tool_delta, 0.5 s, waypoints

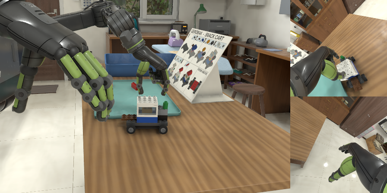R -110 134 365, 1 100 0, 100 -1 -4, 96, tips 15 -12 123, 21 106 124, 4 106 125, -13 107 122, -28 104 102. L 28 254 840, -4 100 0, -100 -4 -3, 35, tips 15 -13 124, 15 -81 126, 6 -44 74, -10 -41 66, -21 -39 59. Base. Camera 1180, 1 31 95, 100 -2 0

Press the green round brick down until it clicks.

R500500500t500500500 L504494503496500498497t500499500i500501500m500500500r500500500l501500500 B500500500
